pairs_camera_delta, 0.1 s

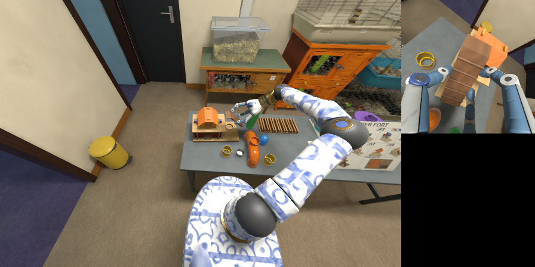R 204 -97 778, -73 40 55, -3 -82 57, 53, tips 0 -41 148, 26 16 147, -25 21 147. Base. Camera 784, 0 -58 -81

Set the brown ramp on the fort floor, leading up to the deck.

position x=+4 y=+32 z=+51 rotation rx=-1.9 ry=+0.8 rz=+2.4 grip=-15 thumb thumb_x=+0 thumb_y=+16 thumb_z=-3 index index_x=-6 index_y=-14 index_z=-4 middle middle_x=+2 middle_y=-7 middle_z=-1 | base forward=+0 left=+0 turn_left=+0.0
